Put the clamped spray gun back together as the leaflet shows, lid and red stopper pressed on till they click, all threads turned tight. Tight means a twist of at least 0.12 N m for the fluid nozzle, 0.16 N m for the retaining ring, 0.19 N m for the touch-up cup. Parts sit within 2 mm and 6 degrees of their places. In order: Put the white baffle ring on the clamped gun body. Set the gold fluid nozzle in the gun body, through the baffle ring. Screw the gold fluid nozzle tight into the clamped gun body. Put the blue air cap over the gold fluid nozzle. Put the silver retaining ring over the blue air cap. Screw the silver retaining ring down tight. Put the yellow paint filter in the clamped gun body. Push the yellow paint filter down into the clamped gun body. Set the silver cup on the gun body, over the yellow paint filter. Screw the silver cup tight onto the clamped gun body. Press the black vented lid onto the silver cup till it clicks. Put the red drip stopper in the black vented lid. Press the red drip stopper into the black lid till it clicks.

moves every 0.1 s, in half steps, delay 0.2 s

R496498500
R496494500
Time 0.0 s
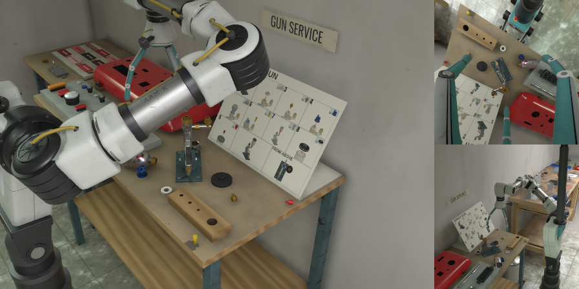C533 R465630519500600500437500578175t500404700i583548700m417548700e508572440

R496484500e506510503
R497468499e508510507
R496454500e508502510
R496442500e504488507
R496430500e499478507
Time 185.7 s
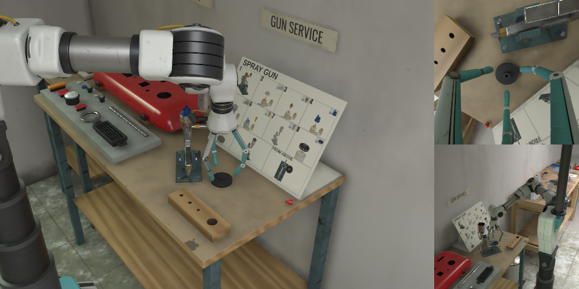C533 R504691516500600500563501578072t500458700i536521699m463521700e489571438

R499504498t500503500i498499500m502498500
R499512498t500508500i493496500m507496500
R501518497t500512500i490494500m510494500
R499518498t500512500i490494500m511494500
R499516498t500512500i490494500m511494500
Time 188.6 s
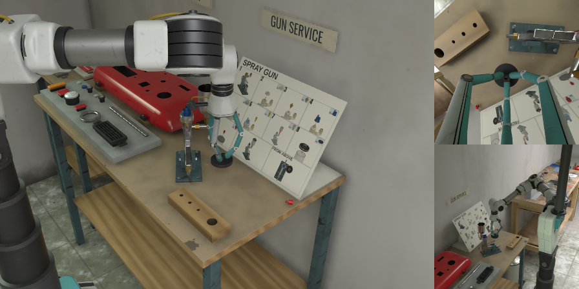C533 R504674516501600501532499595014t500486699i511507699m489507699e488563433

R493340508498380501500m514489494e486440483
R489344522498380501500
R482352542498382501500
R472380573498388501500
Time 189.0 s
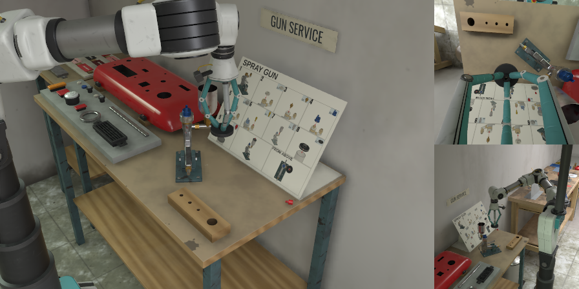C533 R504649516500600501471500596014t500486699i511507699m489507699e486552429

R461420604497394499500e501468589
R454464624497408499500e503482613
R454498631500424500500i486489494e501494621
R458520615500446500500
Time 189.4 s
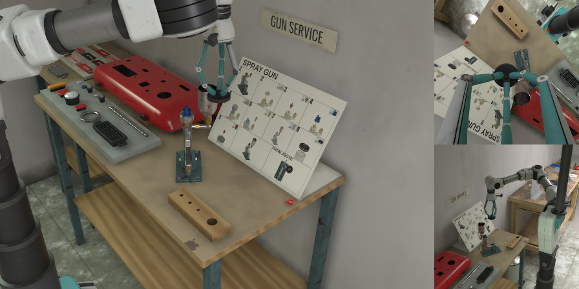C533 R500628525500600500419500559014t500486699i511507699m489507699e485545436

R468530586
R479528553
hold
hold
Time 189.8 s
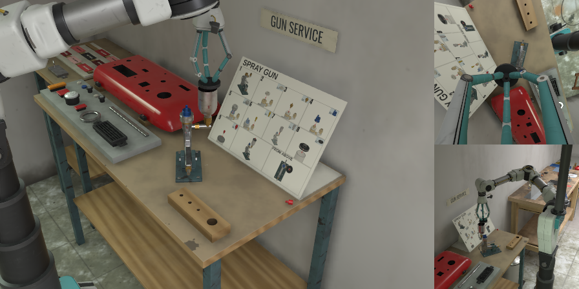C533 R494630544500600499404500527014t500486699i511506699m489507699e485544454

hold
Rt500512496i486489494m513488494
hold
hold
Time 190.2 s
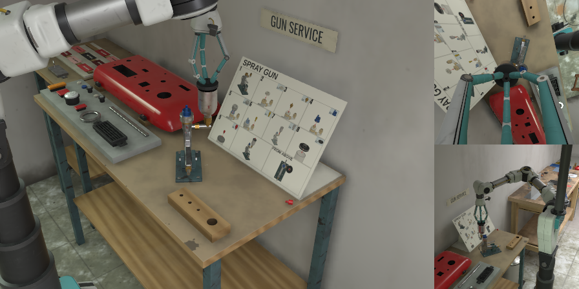C533 R493632548500600500403500526014t500486699i511506699m489507699e485545457

R496500502503500501500
R498502501504500503500
R498504501
R497506499
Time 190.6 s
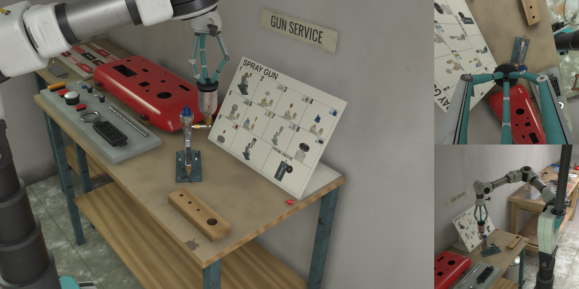C533 R493632548500600500403500526014t500485699i511506699m489506699e485546457

R496508500
R496508500
R496508500
R497508499
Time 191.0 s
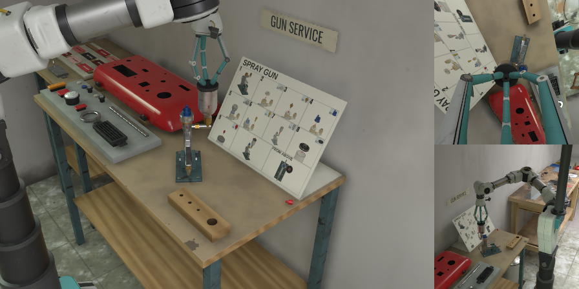C533 R493634548499600501403499526014t500485699i511506699m489506699e485547456

R497512499i488489494
R497514499
R496516502
R496520500
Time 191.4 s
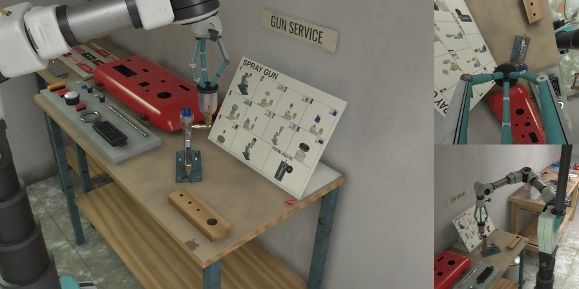C533 R493635548499600501403499526014t500485699i511506699m489506699e485547456

R498524501
R498528501
Ri485492494m516492494
R498526501
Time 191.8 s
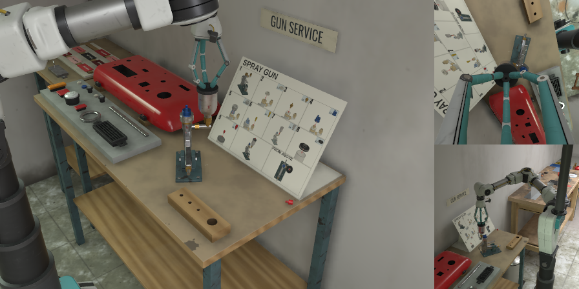C533 R493636548500600502403499526014t500485698i511506698m489506698e486548457

R498516501
R497508499
R497504499
hold
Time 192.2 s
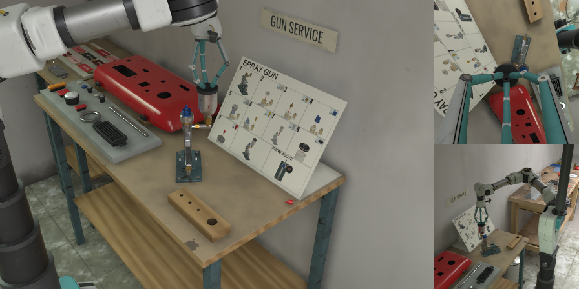C533 R493636548500600502404499526014t500486698i511507698m489506698e486549457

hold
hold
R496498500t500506498i492495497m508495497
R496494500t500500499i500500501m500500501
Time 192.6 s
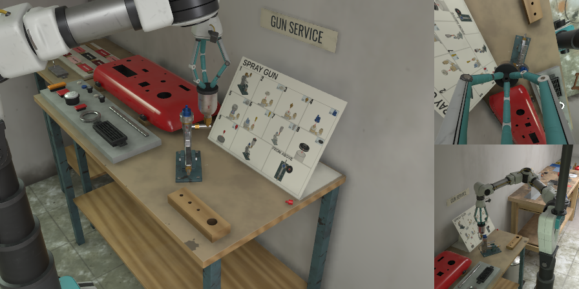C533 R493636548499600502404499526013t500486698i511507698m489507698e486548456

R496492500t500499500i501500500m499500500e498492501
Rt500499500i501501500m499501500
Rt500498500i501501499m498501499
Rt500498500i502501500
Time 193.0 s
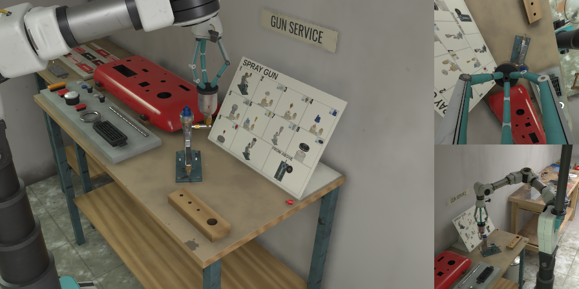C533 R493636548499600501403499526017t500484698i512508699m488508699e486548456

Rt500498500i502501500m498501500
Rt500498501i503501501m496502501
R497484499500504500500t500499501m497501501
R499458498499514498500
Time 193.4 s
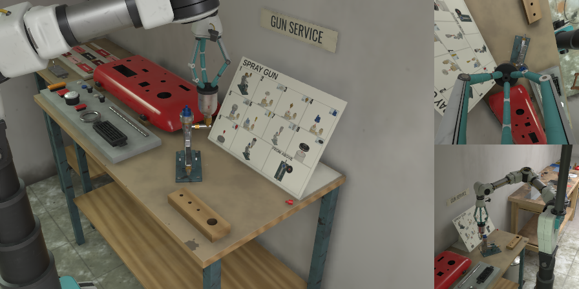C533 R493635548499600501403499526022t500482698i514509698m486509698e485547457

R518450479498538496500i501500500
R545466445499570494500t500499500m499500500e500482450
R573502414501602493500i501500500e504496425
R590538393502624492500e506510412
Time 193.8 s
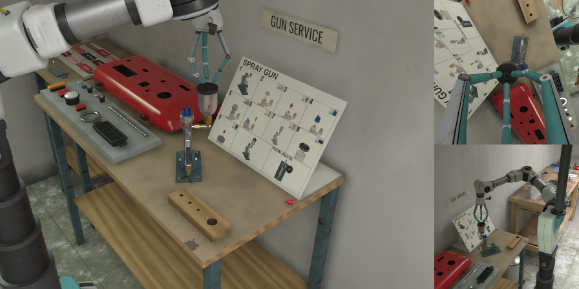C533 R495630546500600501407500537025t500481699i516509699m484510699e485545456

R596562388504636491500e506524412
R590576391505642488500e506532424
R585580398507644487500e504536434
R581584403508644486500e503538439
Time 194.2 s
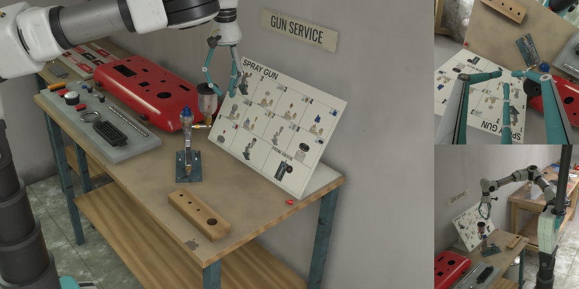C533 R510636530505600500451502587027t500480699i517509699m483510699e486545443

R578582406511644487500e502540446
R577578407514644488500e500540447
R578574409517644486500
R578578409519644485500e500564445
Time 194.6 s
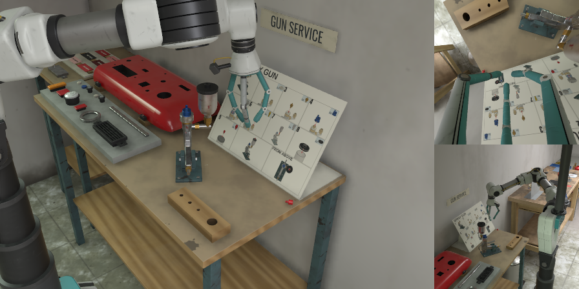C533 R524650514511599498529498596027t500480699i517509699m483510699e486551432

R579588411521642484500
R579602415521640484500
R572618428521628484500
R561630448520608487500
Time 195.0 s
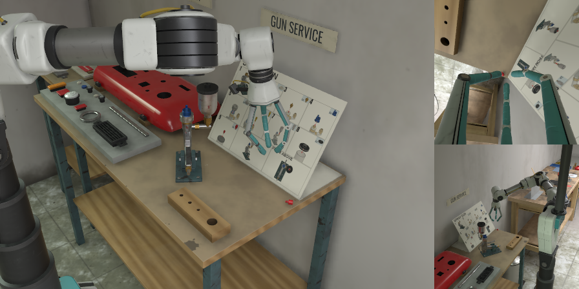C533 R538663499517599497588486545027t500480699i517509699m483510699e486559424

R544624469515578490500e506564524
R530604484510544492500e507552528
R515570494e505536525
R505536497e503522514
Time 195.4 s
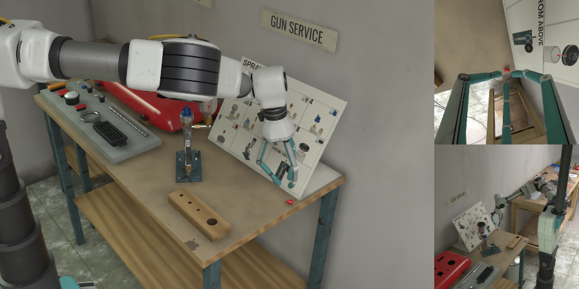C533 R548684491521598496597479488027t500480699i517509699m483510699e487571424

R500512500e501512506
Re499502503
hold
hold
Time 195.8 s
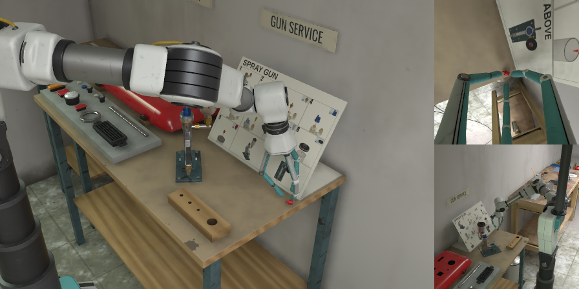C533 R550691490522597496596477483027t500480699i517509699m483510699e487575427

hold
Rt500511500
Rt500521493
Rt500523491
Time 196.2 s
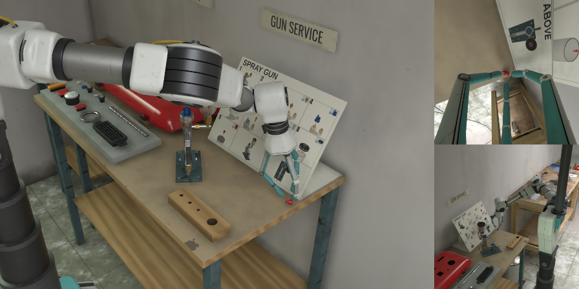C533 R550691490522597496596477483026t500480699i517509699m483510699e487574427

Rt500522490
Rt500521488
Rt500520487
Rt500519486
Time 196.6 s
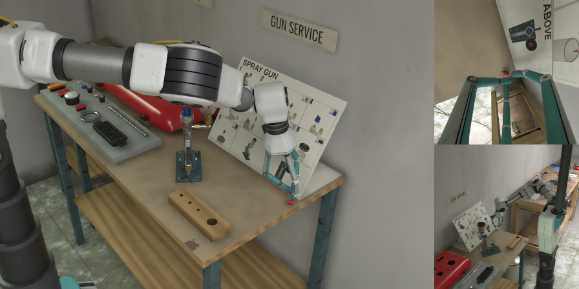C533 R550691490522597496596477483020t500511689i517509699m483510699e487574427

Rt500518485
Rt500517484
Rt500515486
Rt500512489
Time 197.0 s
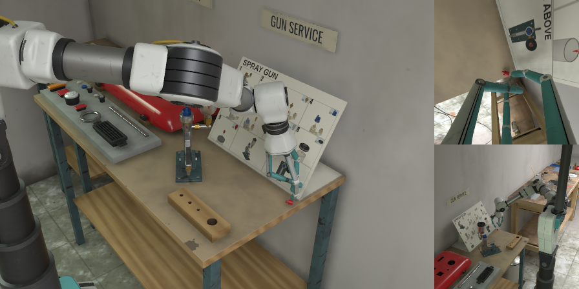C533 R550691490522597496596477483038t500537669i517509699m483510699e487574427

Rt500509493
hold
hold
R496508500
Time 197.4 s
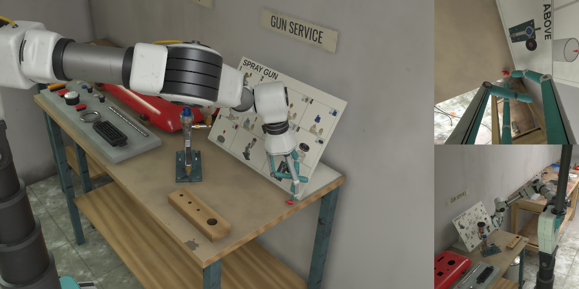C533 R550691490522597496596477483048t500553655i517509699m483510699e487574427

R496520500
R496530500
R497532499
R497526499
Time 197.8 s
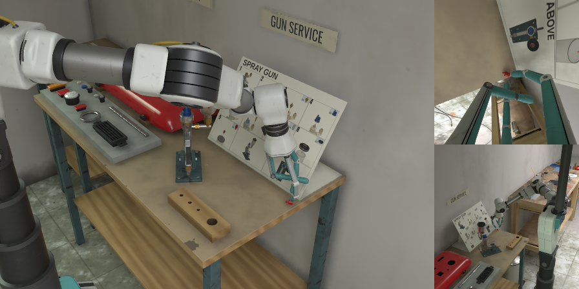C533 R550693490522597496596477483049t500554654i517509699m483510699e487575427

R497520499
hold
R496504502
hold
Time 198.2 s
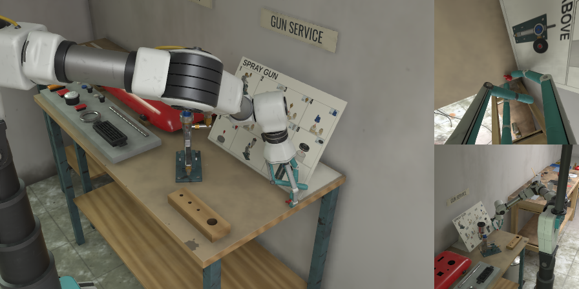C533 R550698490522597496596477483049t500554654i517509699m483510699e487578429

hold
hold
Ri493496500m508496500
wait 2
Ri496498500m504498500
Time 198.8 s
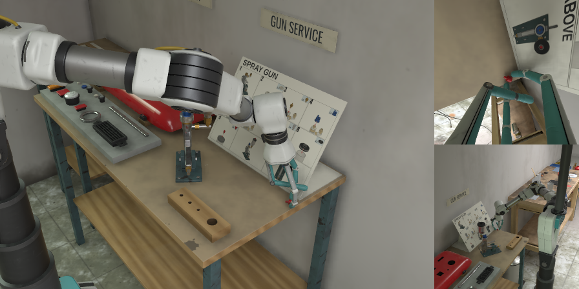C533 R550698490522597496596477483047t500554654i515509699m484509699e487578429

Ri494498500m505497500
Ri492498500m507497499
R497498499i490497499m509497498
Ri489497497m511498497
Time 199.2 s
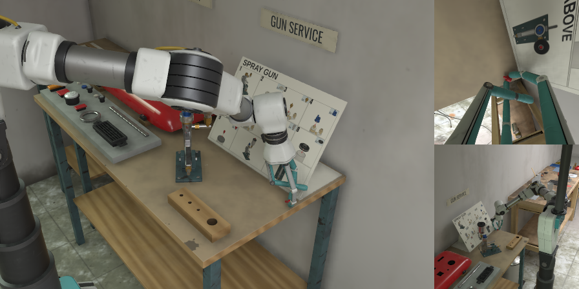C533 R550698490522597496596477483040t500554654i512506700m489506700e487578429

Ri488498495m512498496
hold
hold
hold
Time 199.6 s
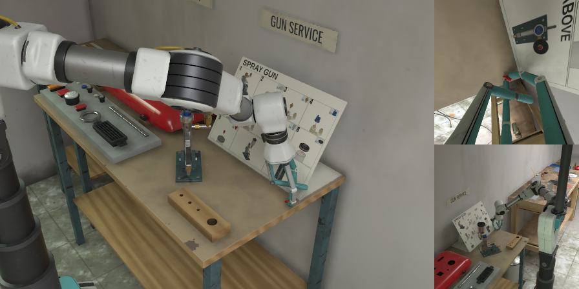C533 R550698490522597496596477483039t500554654i510505701m489505701e487578429

R488478502
R476454506502500499500
R458420514507494492500
R440398520513486482500e479458413
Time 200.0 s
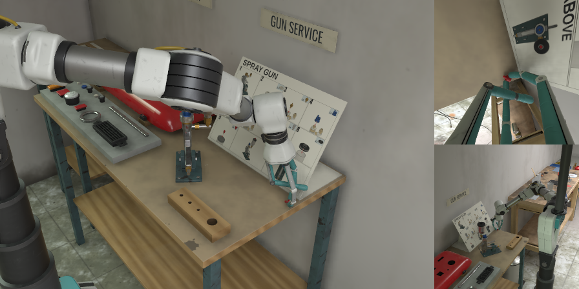C533 R550698490522597496596477483039t500554654i511505700m489504700e487578429

R422386525524472469500e465474375
R412382531530462456500e447500355
R405384534537456443500
R404382537541452434500
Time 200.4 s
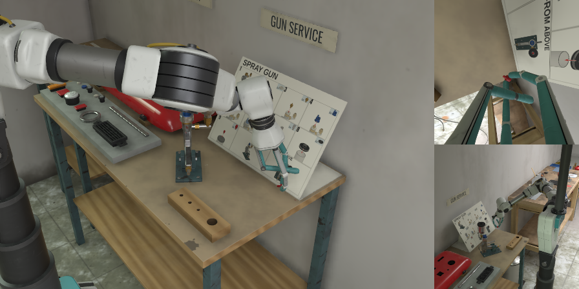C533 R543683493530595503595470488039t500554654i511505700m489504700e485572416

R407388538540452428500
R411394538539454426500e428538398
R416402538534458424500
R419410536531462424500
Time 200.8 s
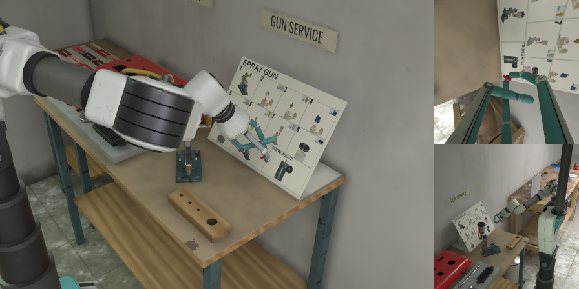C533 R530664500556577532581441501039t500554654i511505700m489504700e474576393

R419414543531466419500
R416418555531468416500
R414424575532472414500
R413432591530476415500
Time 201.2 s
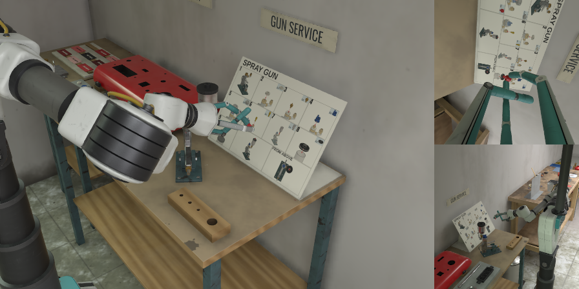C533 R519646507572541556549413502039t500554654i511505700m489504700e467582385

R416444608529482420500e553582617
R419456622526486431500e551586638
R425472628519492448500e543582643
R433488626e531572634
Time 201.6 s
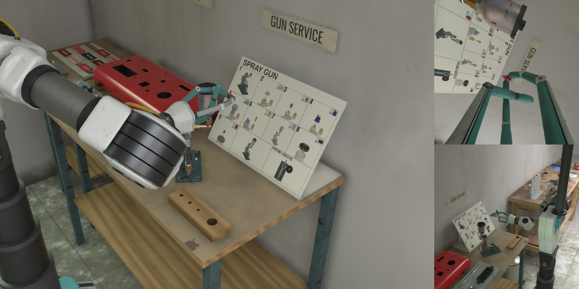C533 R506632521572497569505401491039t500554654i511505700m489504700e473592396

R446504605e516558608
R461520574e506544577
R478526542
R490520519
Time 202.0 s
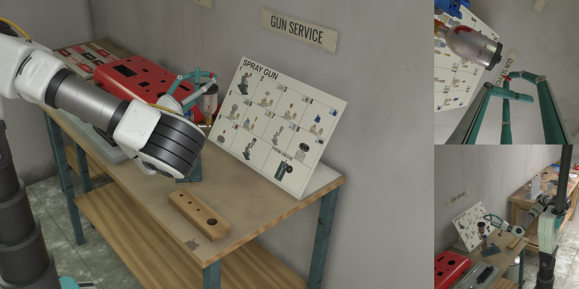C533 R495628542566475571483403482039t500554654i511505700m489504700e479605419

hold
hold
R496498500
hold
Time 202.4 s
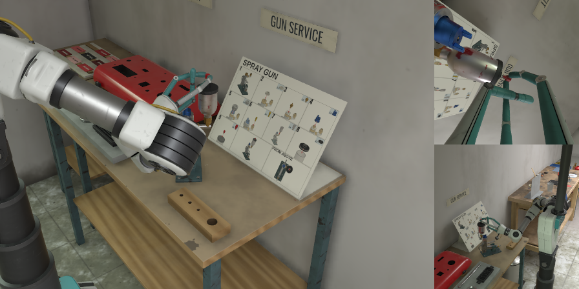C533 R493632547566475570483403482039t500554654i511505700m489504700e479609425

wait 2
R497502499499500494500
R496506497499500489500
R496510497
R497510499499500494500
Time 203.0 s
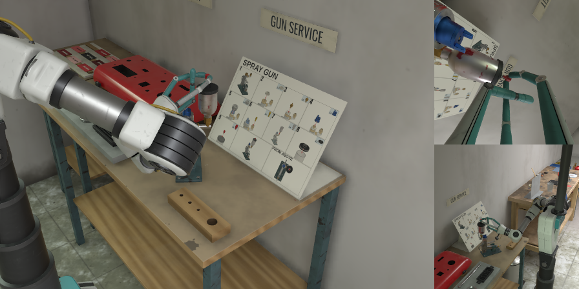C533 R492632547566474571481403482039t500554654i511505700m489504700e479609425

R497510499
R496512500
R497512499
R498510501
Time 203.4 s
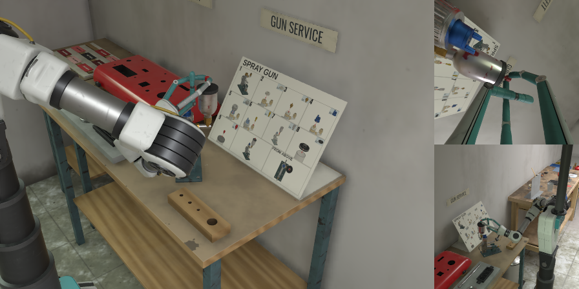C533 R492634547565472571478404483039t500554654i511505700m489504700e479610426

hold
hold
R496498500
hold
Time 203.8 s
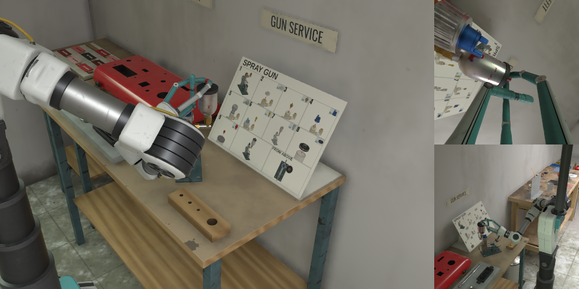C533 R492636547565472571478404483039t500554654i511505700m489505700e478611426

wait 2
Ri507504500m493504500
Ri512507500m488507500
Ri512507499m489507499
Ri505503500m495503500
Ri498499500m502500500
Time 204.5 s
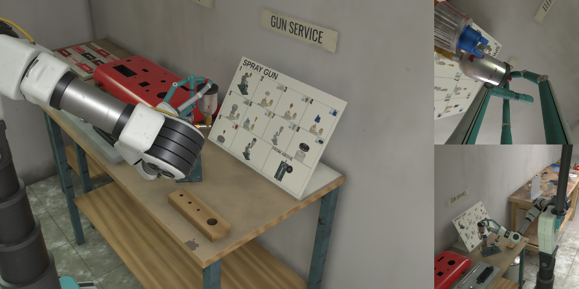C533 R492636547565472571478404483047t500554654i516509700m484508700e478611426

Ri496498500m504499500
Ri496498500m504499500
hold
hold
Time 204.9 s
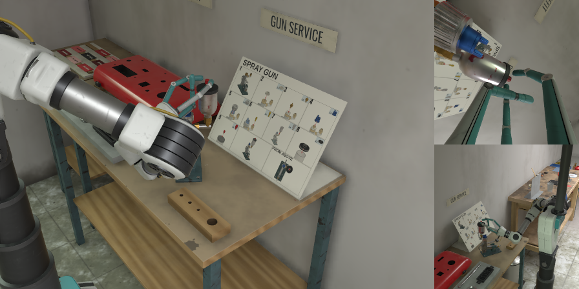C533 R492636547565472571478404483053t500554654i519511700m481511700e478611426

hold
R498478501486500512500
R498458501472500527500e512442452
R501444502454500546500e516416438
R499448503444500556500e518402442
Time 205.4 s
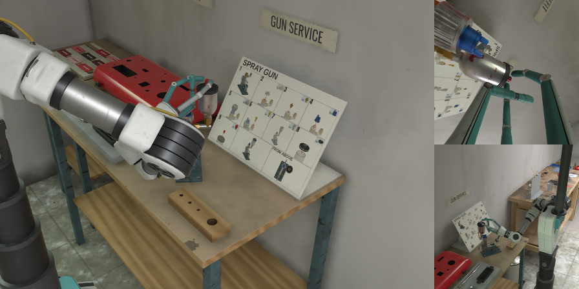C533 R492636547565474571479404484050t500554654i517510700m483510700e478610426

R499456507440500561500e518404458
R499464510439498559500e519402480
R500470512442498557500e522396499
R502474512443500554500e524394519
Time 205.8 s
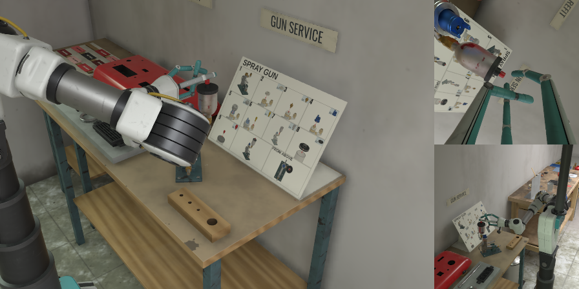C533 R494630547568513572506401511049t500554654i517510700m483510700e481597418

R504476511443500554500e522392536
R507480512443502554500
R508480514441502555500
R511480517441502558500
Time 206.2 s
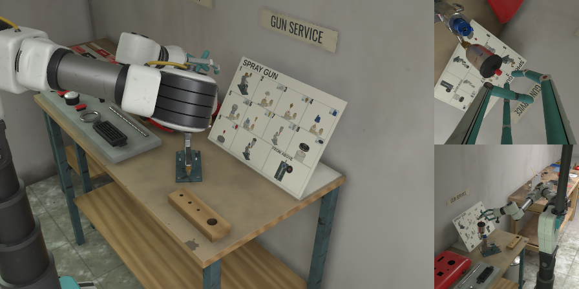C533 R495628549558553562535415541049t500554654i517510700m483510700e485580420

R513480520436504563500e511422603
R516480525430504568500
R515482528430502568500
R515484531436502563500
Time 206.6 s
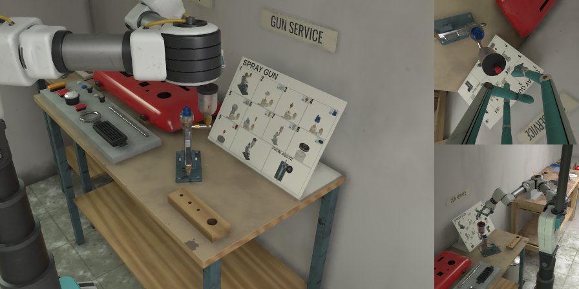C533 R497627550537585539557447563049t500554654i517510700m483510700e488564433

R506488524454500546500
R501492513
R497494504490500510500
hold
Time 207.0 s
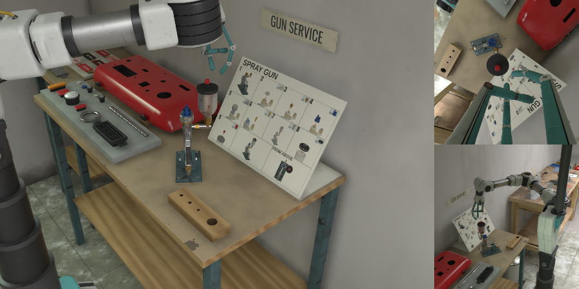C533 R498626552505600505568493573049t500554654i517510700m483510700e487557457

hold
hold
Rt500458535i495498500m504497500
Rt500435542i500501500m499500500
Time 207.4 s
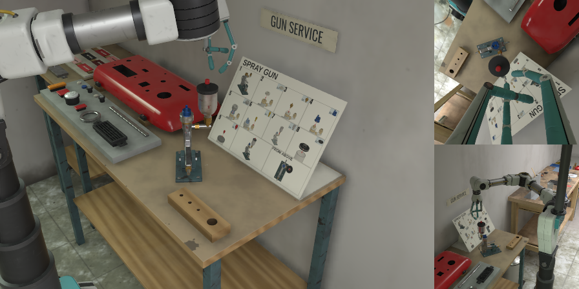C533 R498626552500600500568500573049t500554654i517510700m483510700e487557461

Rt500437533i505503500m495503500
Rt500462512
hold
hold
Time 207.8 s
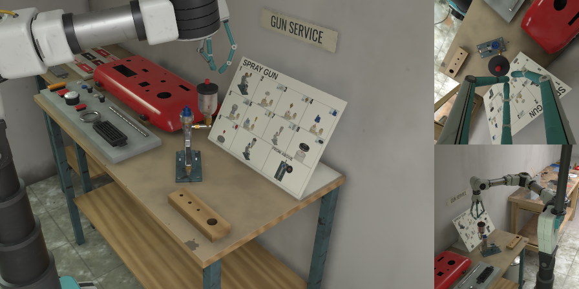C533 R498626552500600500568500573020t500492695i517510700m482510700e487557461

R496500500
R495508498
R492514498
R495518498
